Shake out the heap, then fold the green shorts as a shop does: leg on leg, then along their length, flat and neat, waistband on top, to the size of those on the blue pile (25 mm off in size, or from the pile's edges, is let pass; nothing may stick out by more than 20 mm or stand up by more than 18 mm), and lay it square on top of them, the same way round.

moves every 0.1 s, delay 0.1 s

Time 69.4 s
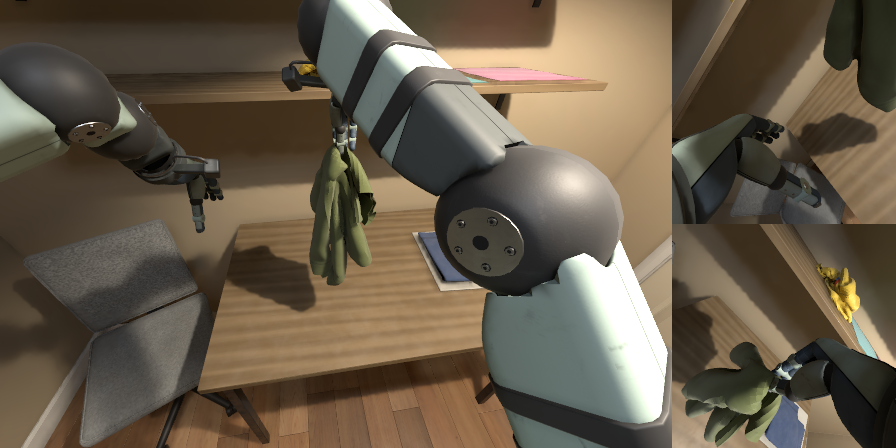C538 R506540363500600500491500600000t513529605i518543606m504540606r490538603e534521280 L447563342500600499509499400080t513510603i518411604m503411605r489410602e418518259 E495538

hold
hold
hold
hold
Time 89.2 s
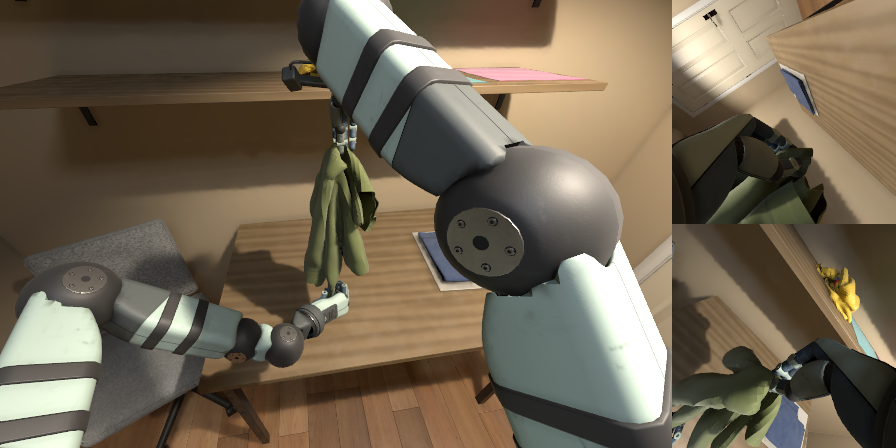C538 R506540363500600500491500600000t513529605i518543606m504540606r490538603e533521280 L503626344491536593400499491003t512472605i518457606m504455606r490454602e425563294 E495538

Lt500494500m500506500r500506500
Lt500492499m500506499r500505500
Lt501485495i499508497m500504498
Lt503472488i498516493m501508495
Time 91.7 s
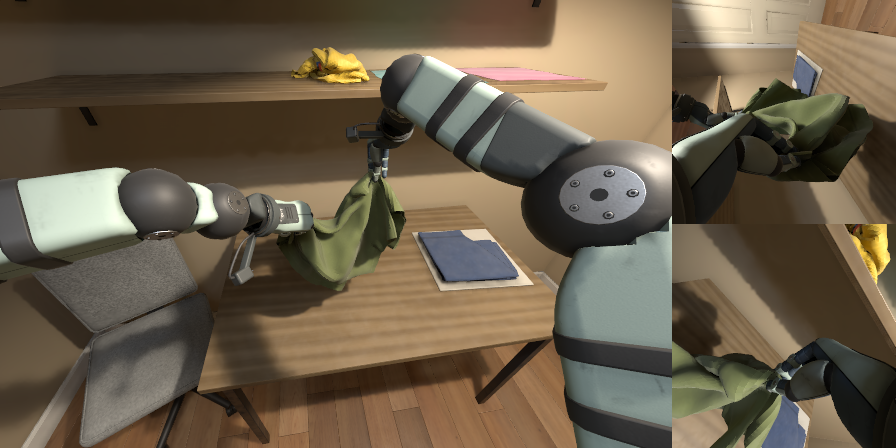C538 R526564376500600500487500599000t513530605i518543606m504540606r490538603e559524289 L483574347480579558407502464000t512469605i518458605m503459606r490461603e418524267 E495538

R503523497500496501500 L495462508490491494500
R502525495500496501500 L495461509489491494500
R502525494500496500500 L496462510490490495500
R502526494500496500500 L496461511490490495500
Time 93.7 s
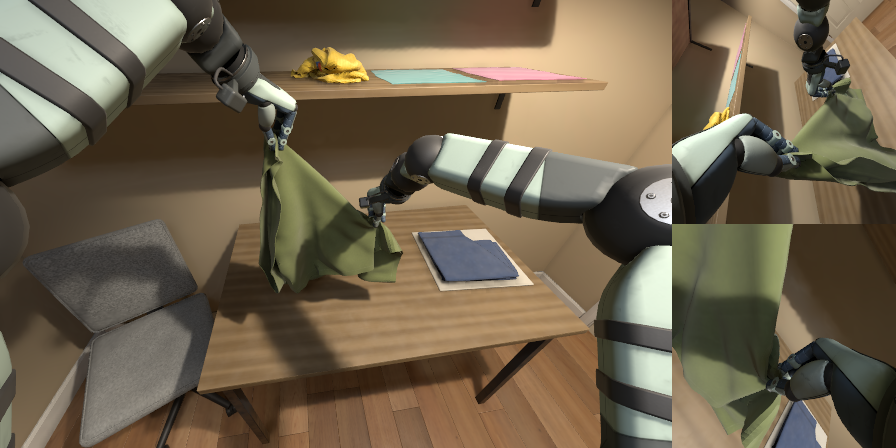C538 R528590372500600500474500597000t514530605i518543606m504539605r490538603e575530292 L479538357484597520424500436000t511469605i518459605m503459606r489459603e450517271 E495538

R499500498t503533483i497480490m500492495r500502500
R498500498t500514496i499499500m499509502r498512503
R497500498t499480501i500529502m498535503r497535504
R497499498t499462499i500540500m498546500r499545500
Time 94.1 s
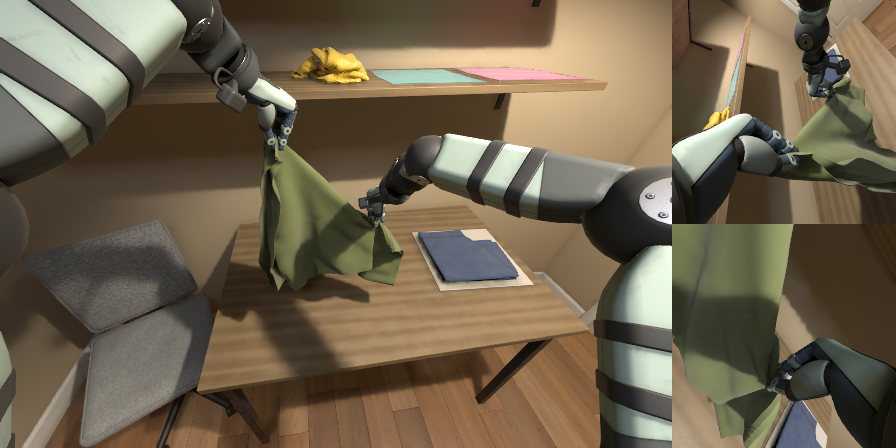C538 R527591371500600500474500597001t514532605i518546607m505545607r488545605e574530292 L479538357483597520424500436000t511469605i518459605m503459606r489460603e450517271 E495538

Rt500458498i500541496m499536498r501536497
R497499498t500474496i499524495r503519496
R497499498m500508498r502509497
R497499498
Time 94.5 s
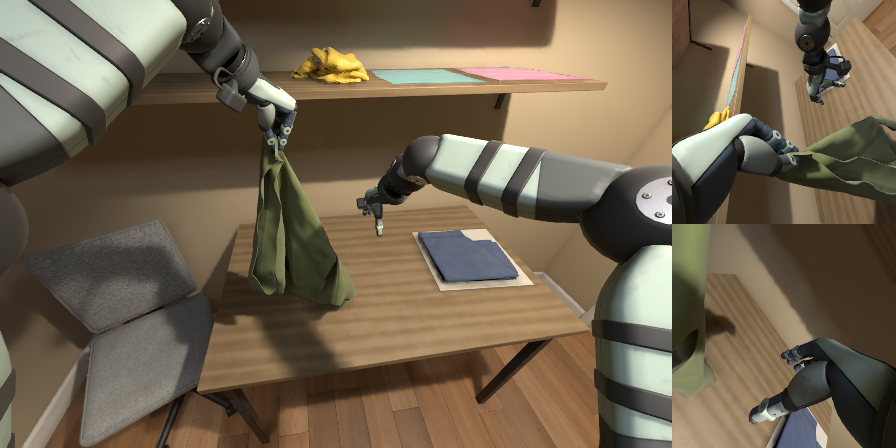C538 R526591371500600500474500597080t513491604i517585606m503587606r489587603e574529292 L479538357483597520424500435000t511469605i518459605m503459606r489460603e450517271 E495538

R497499498m500502499
hold
R498499499i501504499
R498499499
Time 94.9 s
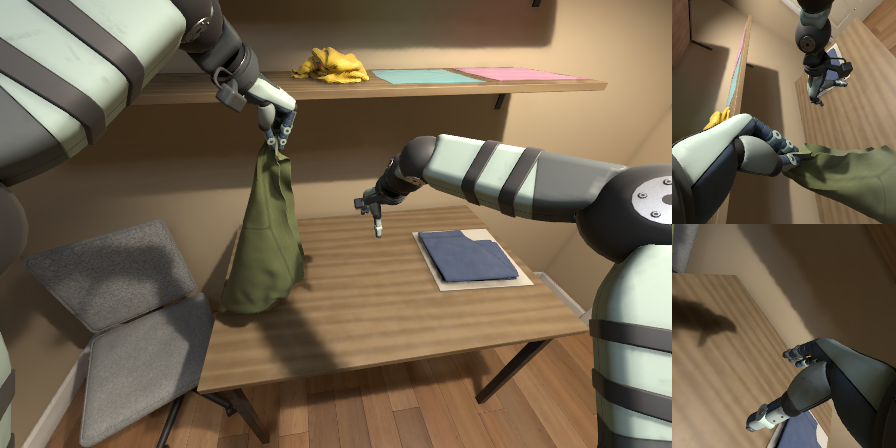C538 R526591371500600500474500597080t513489603i517586605m503590605r490590602e573529292 L479538357484597520424501435000t511469605i518459605m503459606r489461602e450517271 E495538

R498499498
hold
hold
hold
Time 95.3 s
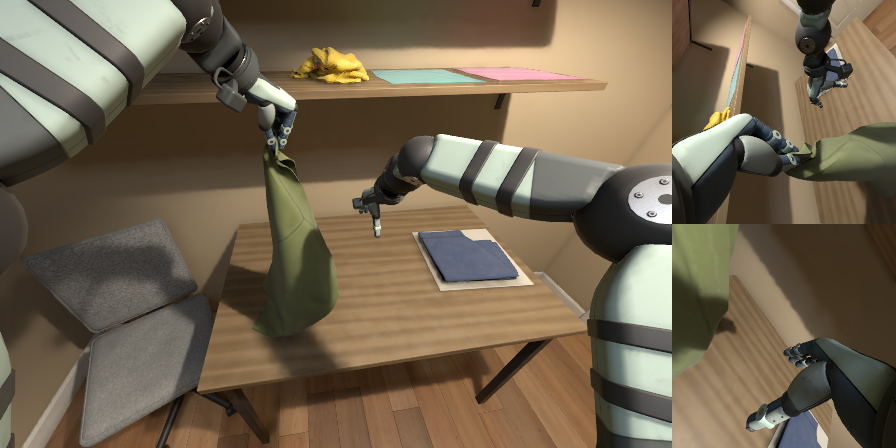C538 R525591371500600500474500597080t513489603i518589604m503590605r490590602e573529292 L479538357483597520424501435000t511469605i518459605m503459606r489461602e450517271 E495538

hold
hold
R498498499
hold
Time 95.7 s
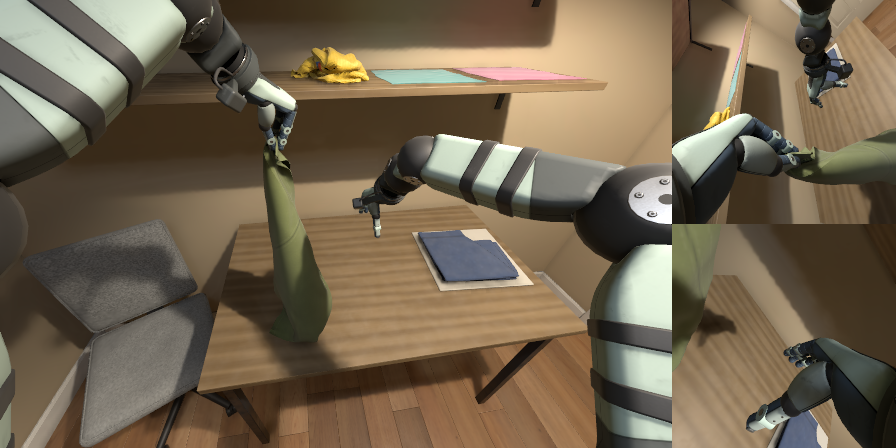C538 R525590371500600500474500597080t513489603i518589604m503590605r490590602e572529292 L479538357483597520424501435000t511469605i518459605m503459606r489462602e450517271 E495538

R499499498
hold
hold
hold
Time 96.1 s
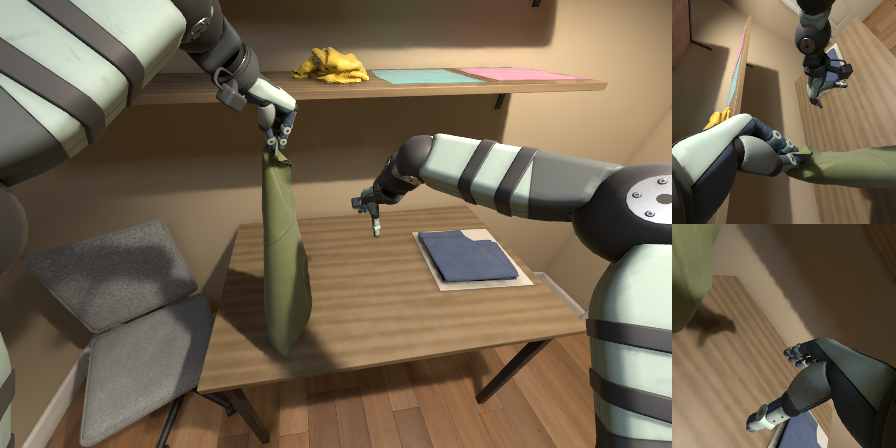C538 R525590371500600500474500597080t513489603i518589604m503590605r490590602e572529292 L479538357483597520424501435000t511469605i518459605m503459606r489462602e450517271 E495538

R503498497
R507497496500499500500
R512496495500498500500
R516495494500498500500
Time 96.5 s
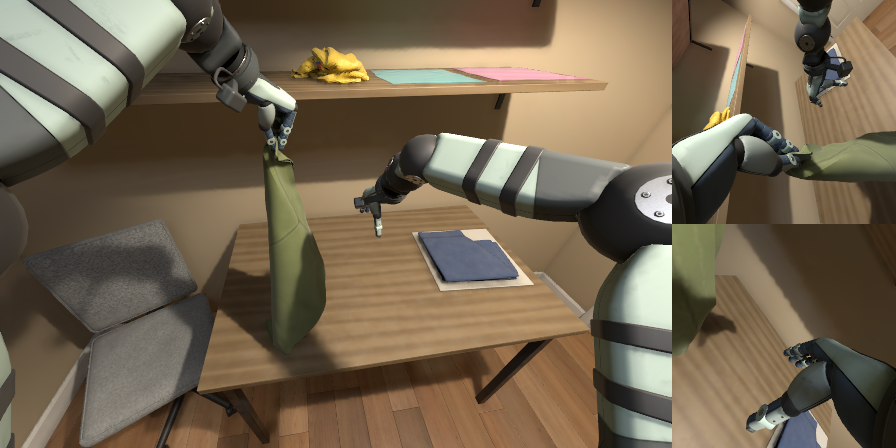C538 R527590371500600500473500596080t513489603i518589604m503590605r490590602e575529291 L479538357483597520424501435000t511469605i518459605m503459606r489462602e450517271 E495538

R518495493500498500500
R517495493500497500500
R517495493
R516495493500498500500
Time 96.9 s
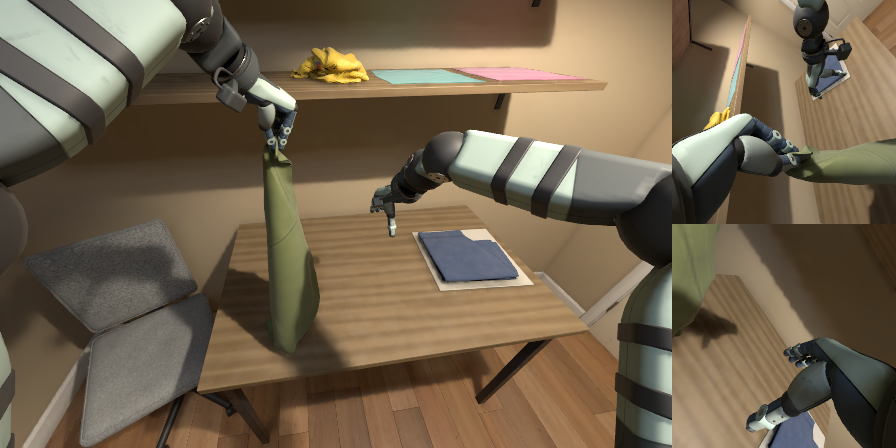C538 R534588368500600500469500595080t513489603i518589604m503590605r490590602e582528288 L479538357483597520424500435000t511469605i518459605m503459606r489462602e450517271 E495538

R516495493500498500500
R516495493500498500500
R513495495500498500500
R509496496
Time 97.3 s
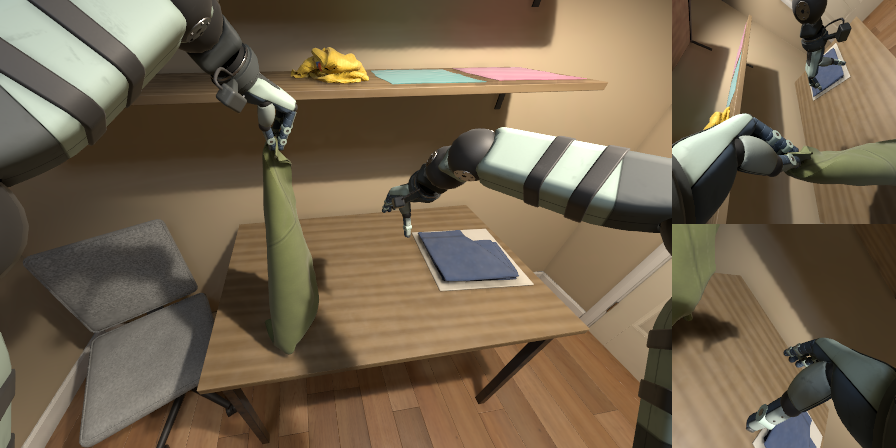C538 R542586366500600500467500594080t513489603i518589604m503590605r490590602e588528284 L479538358483597520424501435000t511469605i518459605m503459606r489462602e450517271 E495538

R504498497
hold
hold
hold
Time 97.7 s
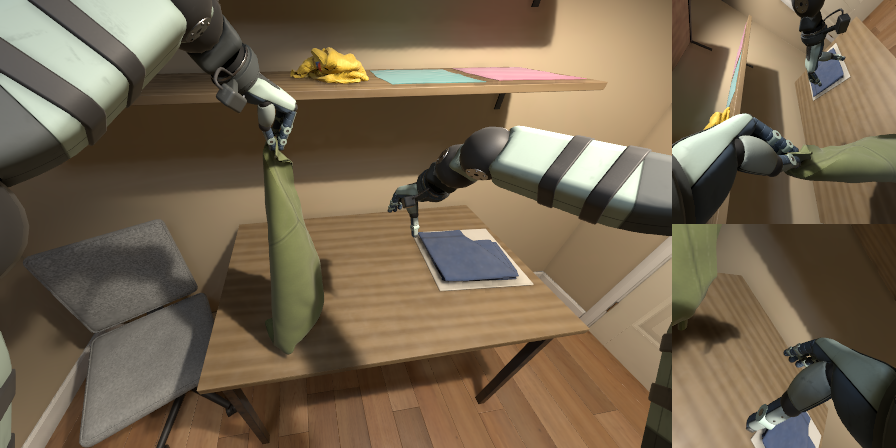C538 R543585366500600500466500594080t513489603i518589604m503590605r490590602e589528284 L479538358483597520424500435000t511469605i518459605m503459606r489462602e450517271 E495538

hold
hold
hold
hold
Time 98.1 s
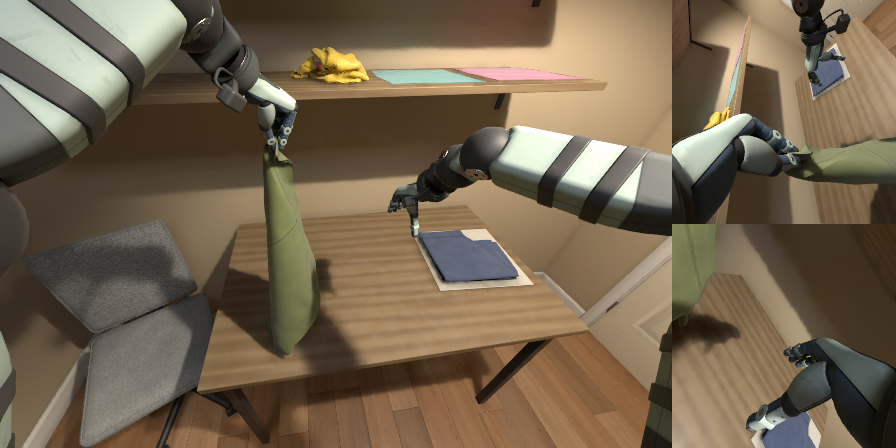C538 R543585366500600500466500594080t513489603i518589604m503590605r490590602e589528284 L479538358483597520424500435000t511469605i518459605m503459606r489462602e450517271 E495538

hold
hold
hold
hold
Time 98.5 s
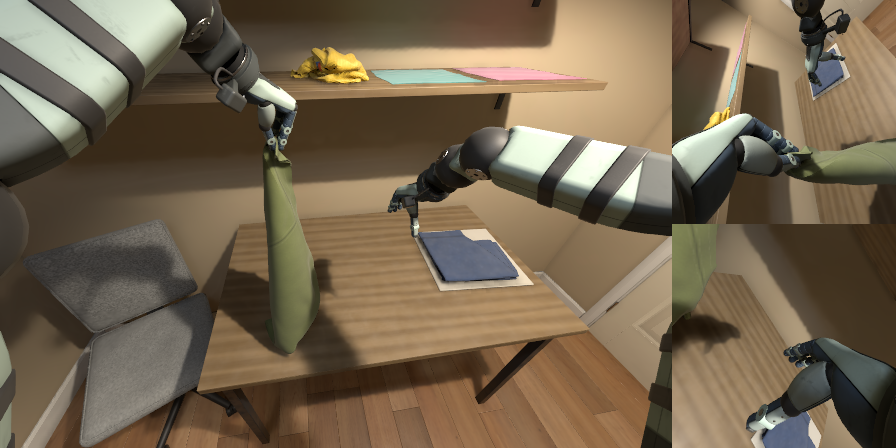C538 R543585366500600500466500594080t513489603i518589604m503590605r490590602e589528284 L479538358483597520424500435000t511469605i518459605m503459606r489462602e450517271 E495538

hold
hold
hold
hold
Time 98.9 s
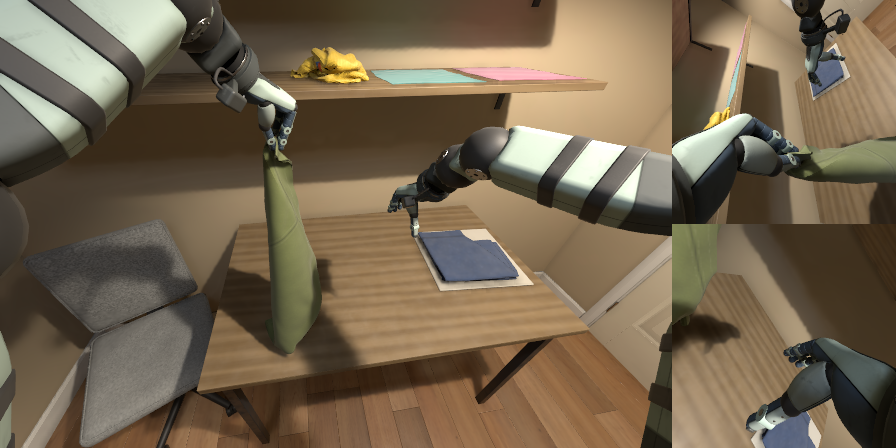C538 R543585366500600500466500594080t513489603i518589604m503590605r490590602e589528284 L479538358483597520424500435000t511469605i518459605m503459606r489462602e450517271 E495538

hold
hold
hold
hold
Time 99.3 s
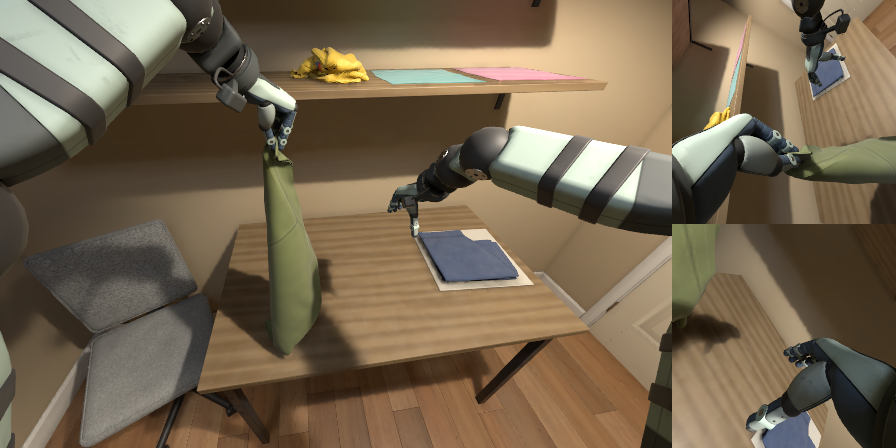C538 R543585366500600500466500594080t513489603i518589604m503590605r490590602e589528284 L479538358483597520424500435000t511469605i518459605m503459606r489462602e450517271 E495538

hold
hold
hold
hold
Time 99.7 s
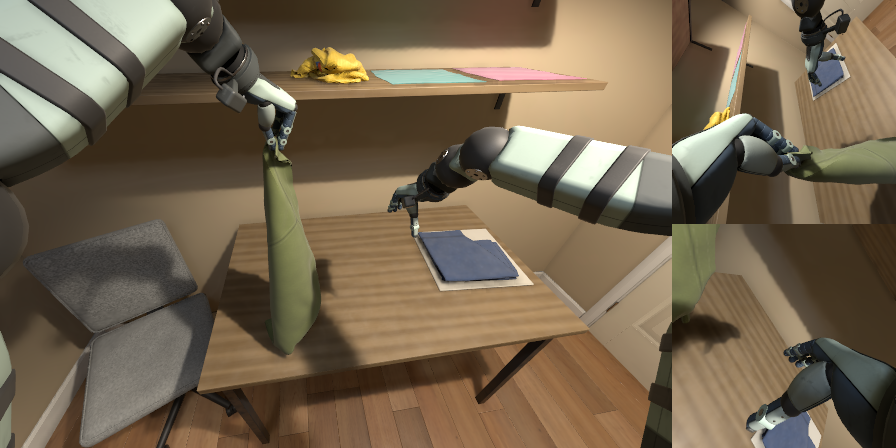C538 R543585366500600500466500594080t513489603i518589604m503590605r490590602e589528284 L479538358483597520424500435000t511469605i518459605m503459606r489462602e450517271 E495538

hold
hold
hold
hold
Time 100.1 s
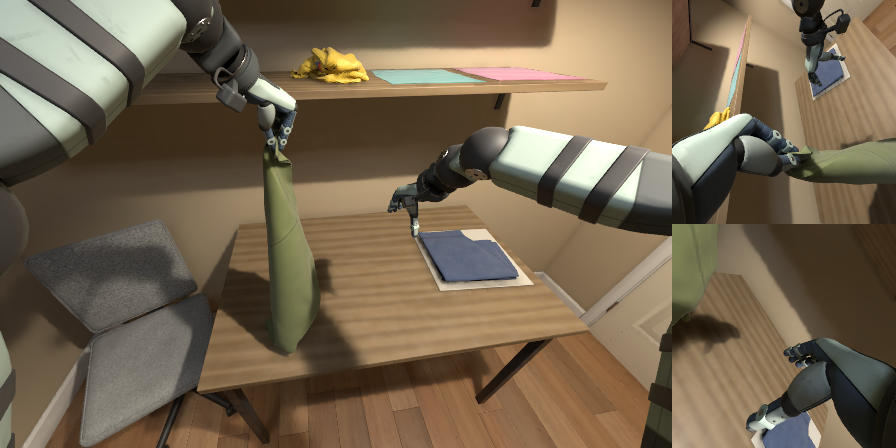C538 R543585366500600500466500594080t513489603i518589604m503590605r490590602e589528284 L479538358483597520424500435000t512469605i518459605m503459606r489462602e450517271 E495538

hold
hold
hold
hold
